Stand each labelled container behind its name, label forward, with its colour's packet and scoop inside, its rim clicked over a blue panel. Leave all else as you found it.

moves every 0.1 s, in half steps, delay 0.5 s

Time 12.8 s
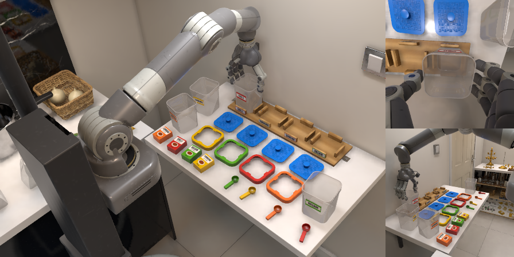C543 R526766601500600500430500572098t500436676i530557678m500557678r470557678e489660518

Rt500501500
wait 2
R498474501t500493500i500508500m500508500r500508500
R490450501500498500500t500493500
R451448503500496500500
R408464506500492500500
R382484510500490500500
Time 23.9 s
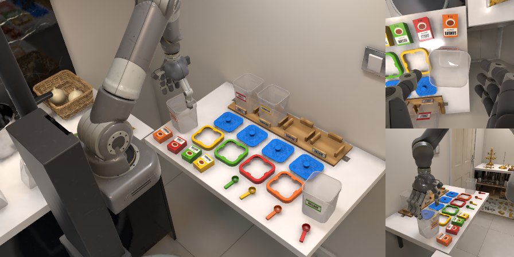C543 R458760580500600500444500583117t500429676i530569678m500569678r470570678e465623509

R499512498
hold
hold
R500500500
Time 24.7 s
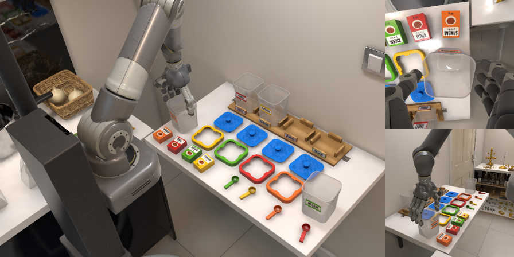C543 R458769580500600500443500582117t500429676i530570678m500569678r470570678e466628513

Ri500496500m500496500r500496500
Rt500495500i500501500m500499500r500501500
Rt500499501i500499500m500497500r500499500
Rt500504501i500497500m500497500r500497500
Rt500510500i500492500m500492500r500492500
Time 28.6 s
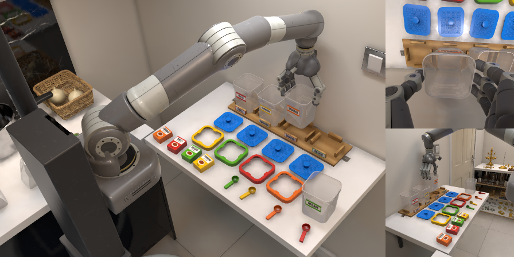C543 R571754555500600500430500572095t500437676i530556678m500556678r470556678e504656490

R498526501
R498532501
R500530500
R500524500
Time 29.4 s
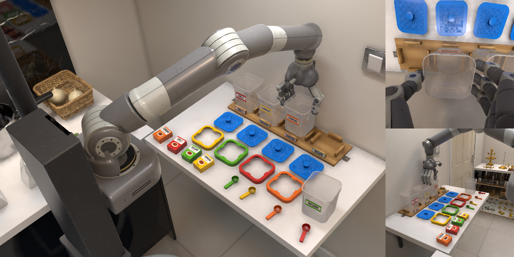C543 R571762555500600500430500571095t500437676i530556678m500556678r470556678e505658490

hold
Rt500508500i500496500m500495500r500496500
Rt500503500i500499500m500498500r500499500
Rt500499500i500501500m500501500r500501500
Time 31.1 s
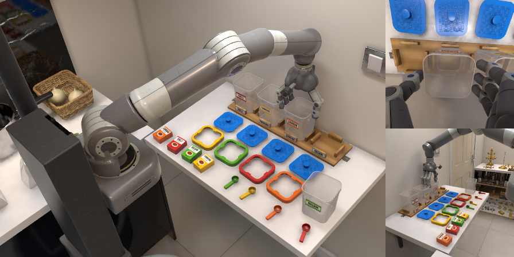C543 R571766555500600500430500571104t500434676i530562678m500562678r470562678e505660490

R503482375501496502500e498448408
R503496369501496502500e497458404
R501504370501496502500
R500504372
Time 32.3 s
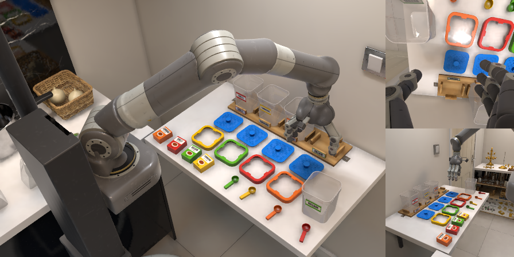C543 R571757496500600500426500567116t500429676i530569678m500569678r470570678e499638453

R501510470
R500504492498500501500
hold
R500500500
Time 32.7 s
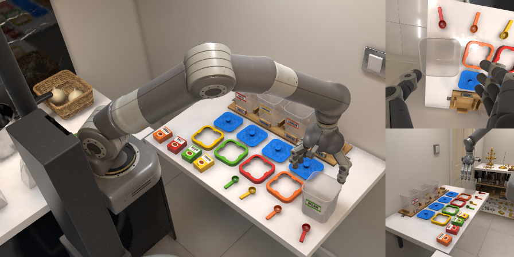C543 R572759467500600501424500565116t500429676i530569678m500569678r470570678e495636435

R500504500
R500524500
R500544500500498500500
R500544500
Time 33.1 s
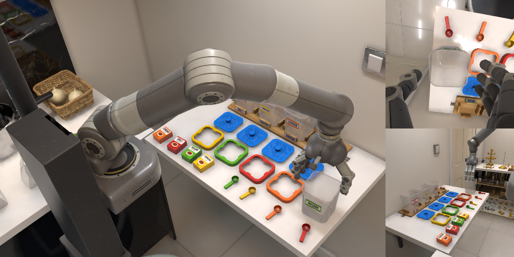C543 R572760463500600500424500564116t500429676i530569678m500569678r470570678e495636433

R498528501
R498512501
hold
hold
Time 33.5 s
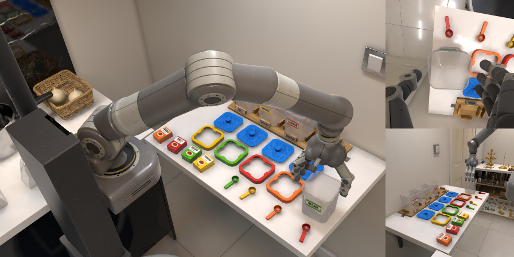C543 R572765462500600500423500564116t500429676i530569678m500569678r470570678e497639433

Rt500505500i500497500m500497500r500497500
Rt500513500i500489500m500489500r500489500
hold
Ri500490500m500496500r500490500
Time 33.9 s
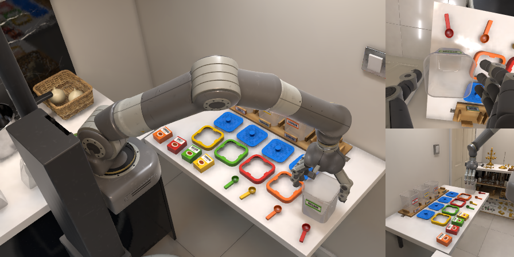C543 R572769462500600500423500564116t500429676i530569678m500569678r470569678e498641433

Ri500496500r500496500
Rt500494500i500501500m500499500r500501500
Rt500499500i500499500m500497500r500499500
Rt500504500i500497500m500495500r500497500
Rt500510500i500492500m500492500r500492500
Rm500492500r500492500
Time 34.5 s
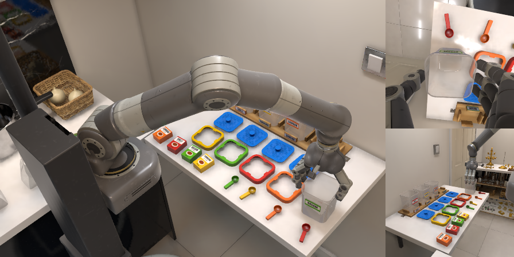C543 R572769462500600500423500564098t500439676i530559678m500560678r470560678e498641433

Rt500509500i500493500m500492500
Rt500510500
hold
R501498502
R504484513
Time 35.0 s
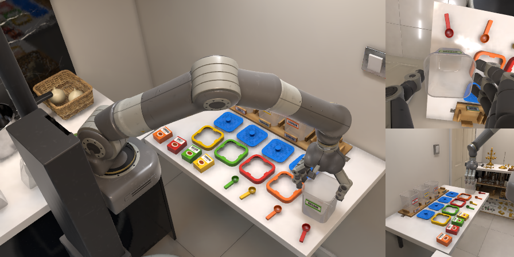C543 R572769463500600500423500564096t500438676i530556678m500556678r470556678e498641433

R510470531500502500500
R520468563
R529472594500504500500
R532476609
R533478611500504500500
R533480611500506500500
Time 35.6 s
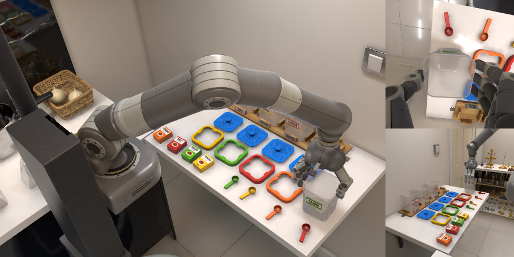C543 R573766466500600500423500564095t500438676i530556678m500556678r470556678e498640435

R535480611e524536570
R535482613499504498500e523542573
R535484611499504498500
R532488609500504500500
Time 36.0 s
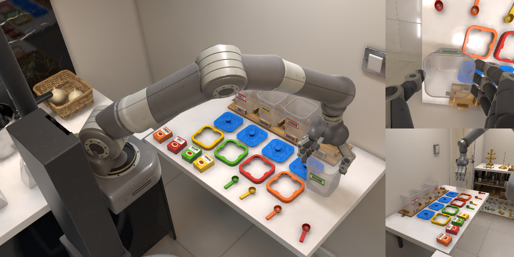C543 R579761485500600500425500566095t500438676i530556678m500556678r470556678e501642445

R530494604500504500500
R525504578
R516512552501502497500
R509508522
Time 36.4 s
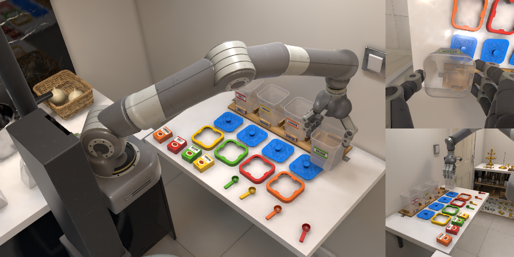C543 R588756513499600500428500569095t500438676i530556678m500556678r470556678e508653466

hold
hold
R500500500
R500502500
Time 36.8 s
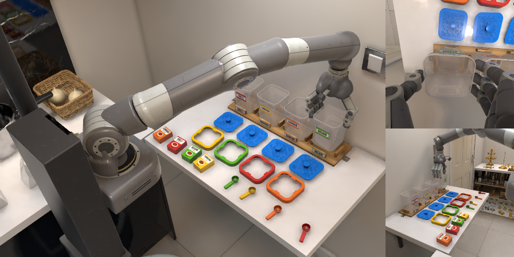C543 R593756530499600500429499571095t500438676i530556678m500556678r470556678e510664480

R500514500
R500526500
R500532500
R500530500
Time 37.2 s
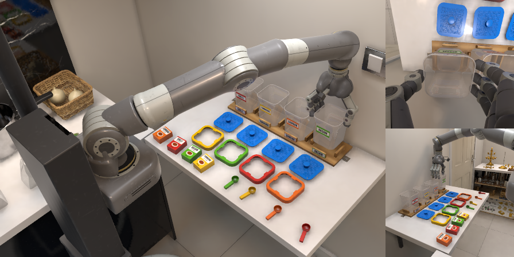C543 R593757532500600500430500571095t500438676i530556678m500556678r470556678e510667483

R500524500
R500516500
R500506500
hold
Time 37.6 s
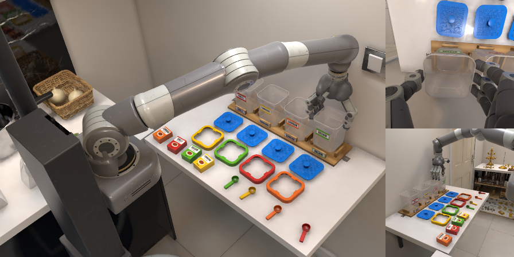C543 R593761532500600500430500571095t500438676i530556678m500556678r470556678e510669483

hold
Rt500505500i500497500m500497500r500497500
Rt500501500i500500501m500499500r500499500
Rt500499500i500502500m500502500r500502500
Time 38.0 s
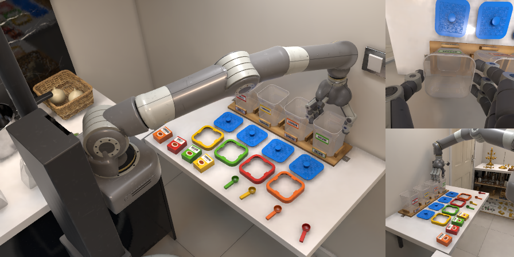C543 R593766532500600500430500571095t500438676i530556678m500556678r470556678e511672483

Rt500497500i500503500m500503500r500503500
Rt500496500i500504500m500504500r500504500
Ri500503500
Rt500499500i500503500m500503500r500503500
Rt500501500
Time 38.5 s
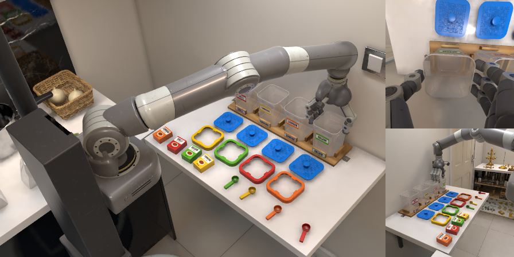C543 R593766532500600500430500571097t500437676i530557679m500557678r470557678e511672483

Rr500502500
Rt500501500
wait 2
R500478500
R500458500
R499466498
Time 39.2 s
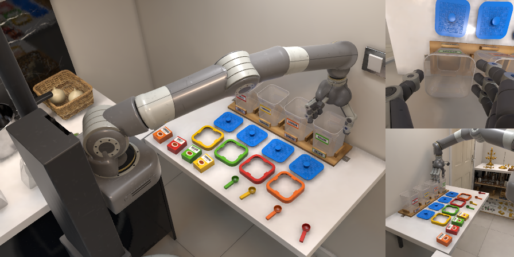C543 R593766532500600500430500571104t500435676i530562679m500562679r470562678e511672483

R497490499
hold
hold
Ri500501499m500501500
Rt500496501i500511499m500505500r500510500
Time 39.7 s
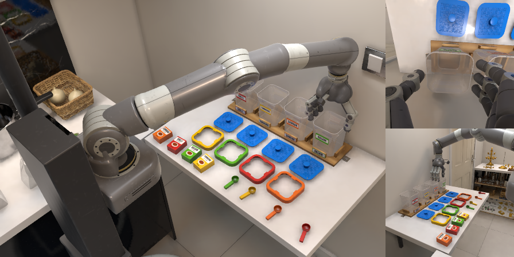C543 R594760532500600500430500571104t500435676i530562679m500562679r470562678e510668483

Rt500487502i500526497m500514501r500525497
Rt500481502i500546489m500522501r500550486
Rt500479499i500546483m500522499r500548482
Ri500531485m500514498r500530485
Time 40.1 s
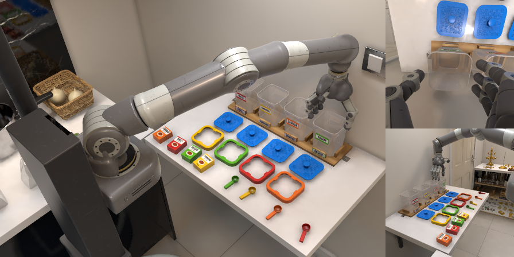C543 R593760532500600500430500571104t500435676i530562679m500562679r470562678e510668483

Rt500491498i500514490m500506499r500513491
Ri500509493r500507494
hold
R496498501t500504500m500496500
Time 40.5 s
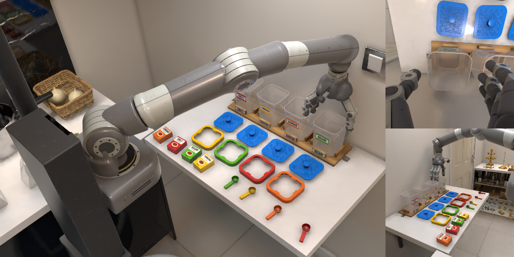C543 R593760532500600500430500571130t500423678i530589676m500577680r470590676e510668483

R478488505t500512500m500488500
R454478508t500512500m500489500
R430482511500502500500t500510499m500490499e482428468
R414494512t500507499m500489499
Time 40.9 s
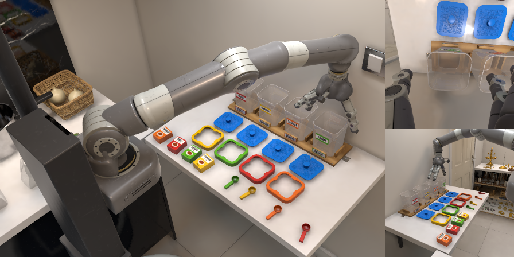C543 R593760532500600500430500571152t500408676i530623658m500591678r470624658e510668483

R400504517501502502500t500507500m500489500
R387508521t500506500m500488500
R377514522501502502500t500507500m500488500
R374518519501502502500t500507500m500488500
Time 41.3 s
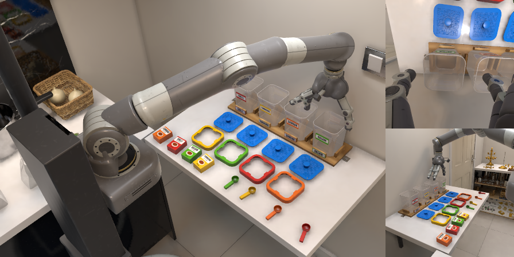C543 R587757533500600500430500571136t500419676i530625657m500579679r470622659e508657479

R376518520501502504500t500508500m500488500
R377518522501502504500t500508499m500488500
R376518520t500509500m500488500e471466507
R376518520501502502500t500509500m500495500
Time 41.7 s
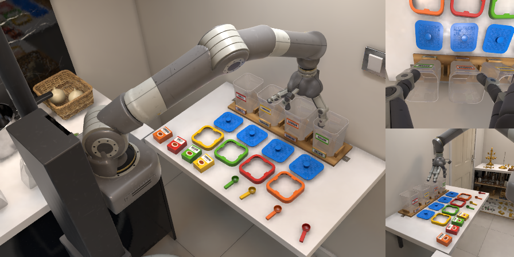C543 R563758537500600501431500572114t500427676i530625657m500564678r470622659e500641475

R376518520t500510500m500495500
R377518522501502504500t500510500m500496500
R377520522t500510500
R376520520501502502500t500511500
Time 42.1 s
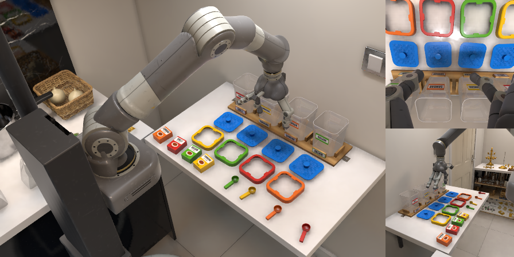C543 R539762541499600501432499574094t500435676i530625657m500551678r470622659e494633476

R378518519t500507499i500498501m500486498r500501499
R377518522501502502500t500502500i500499500m500499500r500502498
R377518522t500506499i500499500m500494499
R376518520503502501500t500502500i500502499m500506501r500504496
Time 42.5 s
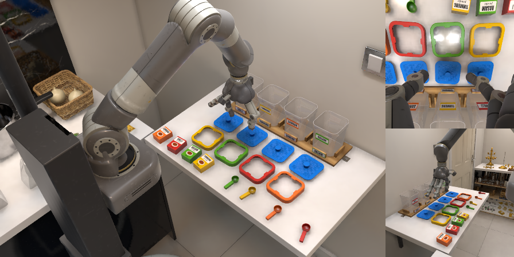C543 R511766546499600502434498575075t500445676i530625657m500544678r470622659e487627480

R378518519503502501500
R378520519501502502500
R379520521501502502500r500504496e451506559
R381522521e445508559
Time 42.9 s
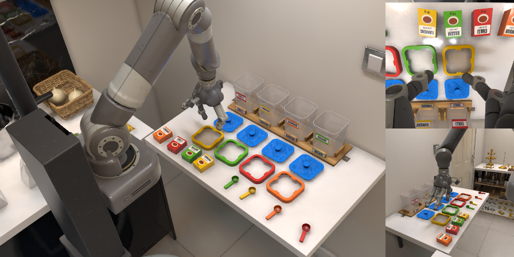C543 R480771552498600502435497576060t500454676i530623658m500537677r470622660e475622494

R394522516501502502500e442508556
R422520512
R452514509
R482506503
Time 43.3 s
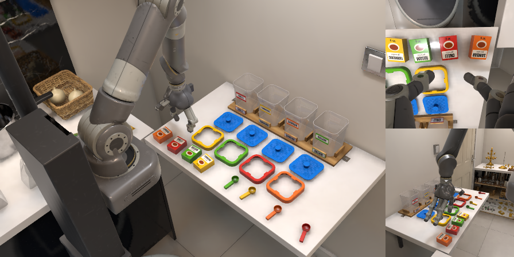C543 R456775556498600503436496577061t500456676i530625656m500541678r470622660e466621504

hold
hold
R500500500
R500510500
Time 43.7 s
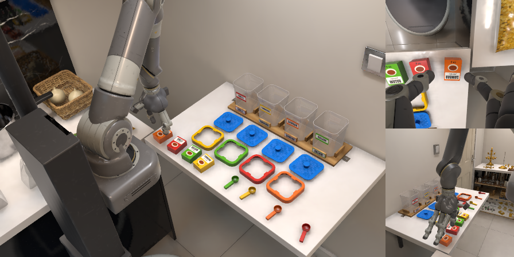C543 R432780560498600503437496578062t500456676i530624657m500541678r470622659e453623518

R499530498
R499546498
R500554500
R500548500
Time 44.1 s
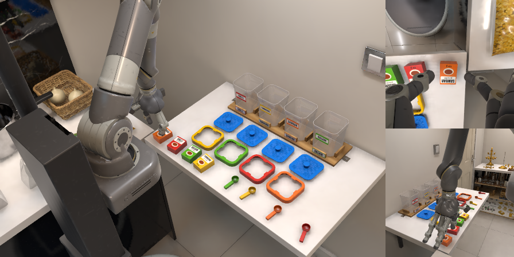C543 R431780561497600504437495578062t500456676i530624657m500541678r470622659e453623518

R500532500
R500516500
hold
hold
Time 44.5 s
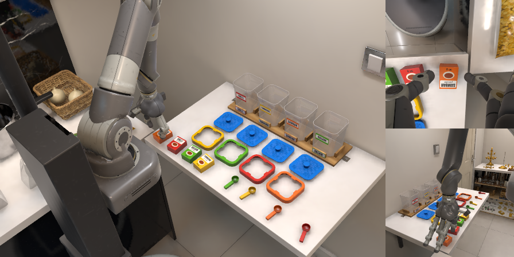C543 R431788560497600503437495578062t500456676i530624657m500541678r470622659e451629525

hold
Rt500507500m500492500r500503497
Rt500512500m500488500
Rt500504500m500498500
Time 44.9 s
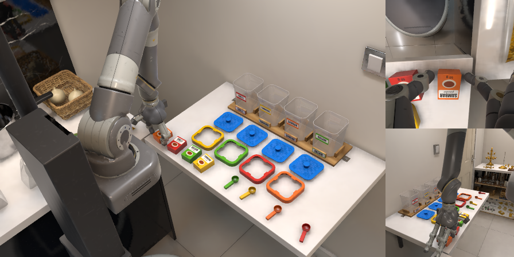C543 R431794560497600503437495578062t500456676i530624657m500541678r470622660e448632529

Rt500503500i500499501m500497499r500502498
Rt500502500i500497502m500497499r500500499
Ri500496503r500499500
Ri500497502
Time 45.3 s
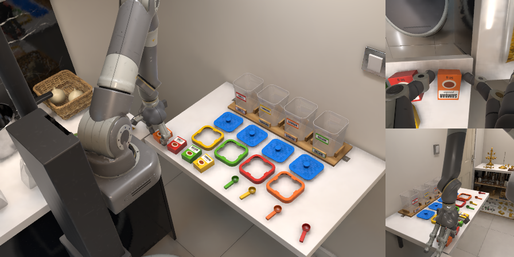C543 R431794560497600504437495578051t500461676i530624657m500535678r470621660e448632529

Ri500495504r500503498
Rm500497500
hold
hold
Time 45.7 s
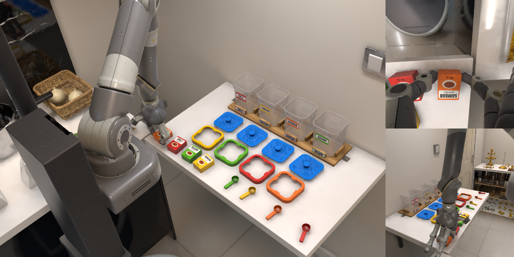C543 R431794560497600504437495578046t500464676i530621660m500533678r470617663e448632529

hold
R500474500
R504446499
R516420497500498500500
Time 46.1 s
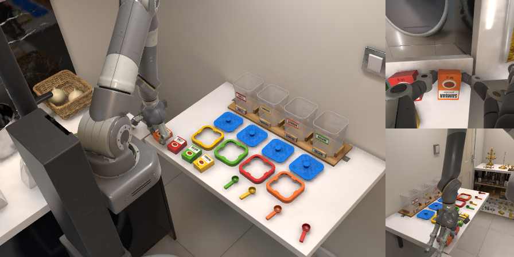C543 R431794560497600504437495578045t500464676i530616664m500532678r470618663e448632529

R535408497500496500500
R566426496500490500500
R595450495498486501500
R614464496498484501500
R618470496498484501500
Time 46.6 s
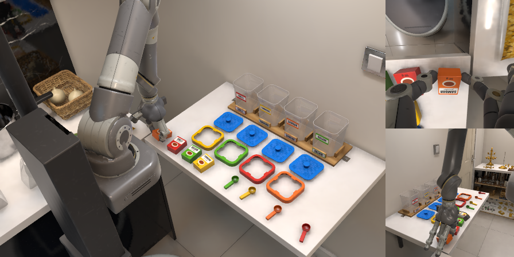C543 R431789560497600504437495578045t500464676i530616664m500532678r470618663e450628524

R618474495498484501500
R618474495499484498500
R618474495499482498500
R618472495499482498500
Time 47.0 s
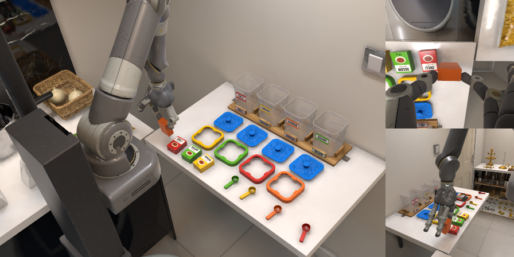C543 R445772559497600504432496573045t500464676i530616664m500532678r470618663e462620507

R618472495499484498500
R618474495499484498500
R618474495499482498500e539524469
R618472495499482498500e536526474
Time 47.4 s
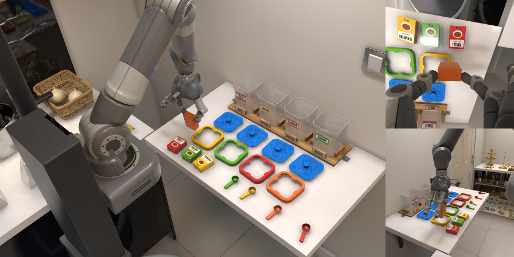C543 R475765558497600502422496562045t500464676i530616664m500532678r470618663e477621491

R618472495499484498500e533528484
R616474495499484496500e530530489
R616474495499482496500
R618472495499484498500
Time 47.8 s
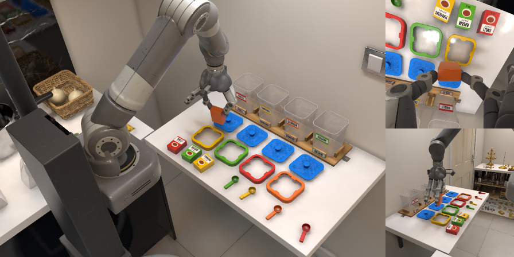C543 R501759556497600502414497551045t500464676i530616664m500532678r470618663e485626482

R618472495499484498500
R616474497499482496500
R615476498499482496500
R610480495499484498500
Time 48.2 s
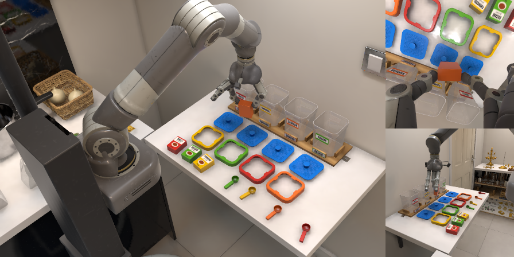C543 R524754555498600501409498541045t500464676i530616664m500532678r470618663e491631479

R587494496501488497500
R558508497501492496500
R527508500
R509502501
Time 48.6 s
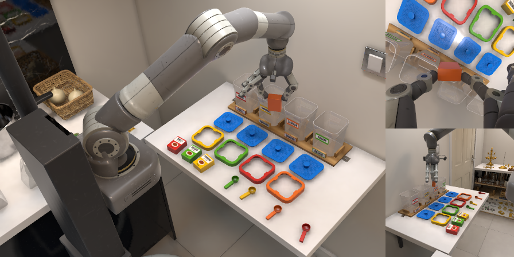C543 R551748554498600500404499528045t500464676i530616664m500532678r470618663e498640480

hold
hold
R501520504520500496500
R502540508536500493500
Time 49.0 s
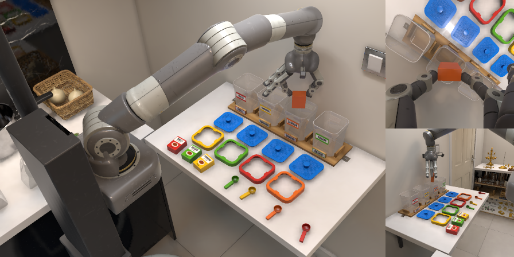C543 R570746552499600500402499519045t500464676i530616664m500532678r470618663e503651485

R503560501526500496500
R501574502
R498568507
R499540503e511524495
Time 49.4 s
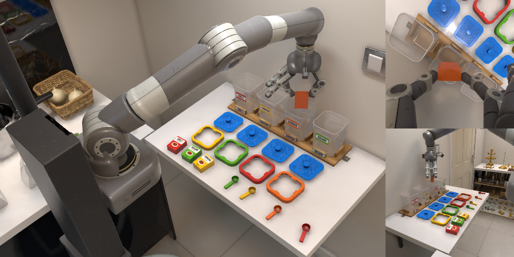C543 R571747553501600502402500518045t500464676i530616664m500532678r470618663e504651482

R501514496e508514493
Re503502495
hold
hold
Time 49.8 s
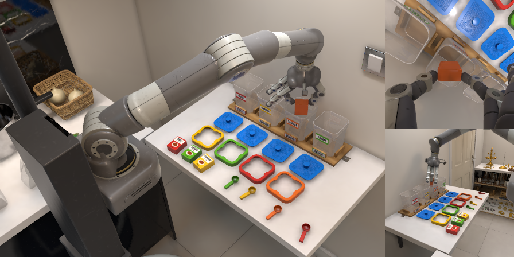C543 R571762554503599516402500518045t500464676i530616664m500532678r470618663e508656476

R499500498r500501499
Rt500501500m500499500
Rt500499500m500501500r500501500
Rt500498500m500502500
